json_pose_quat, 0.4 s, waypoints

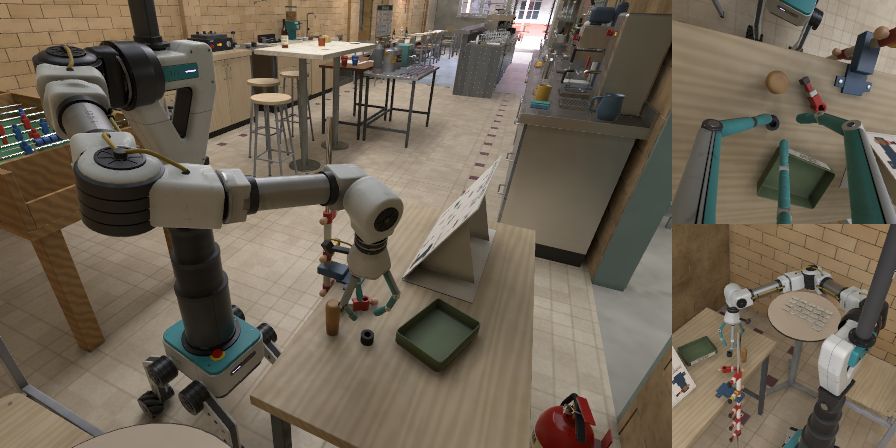R 582 7 87, -11 19 -98, 22 96 16, 43, tips 0 -28 200, 24 14 199, -24 14 200. Base. Camera 871 -547 661, -48 72 -50, 83 56 2
{"arm": {"position": [0.582, 0.007, 0.087], "rotation": [0.067, -0.103, -0.988, -0.090], "gripper": 0.043, "thumb": [0.000, -0.028, 0.200], "index": [0.024, 0.014, 0.199], "middle": [-0.024, 0.014, 0.200]}, "base": [0.000, 0.000, 0.000]}

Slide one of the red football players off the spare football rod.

{"arm": {"position": [0.454, 0.046, 0.177], "rotation": [0.072, -0.101, -0.984, -0.132], "gripper": 0.044, "index": [0.025, 0.014, 0.200]}}
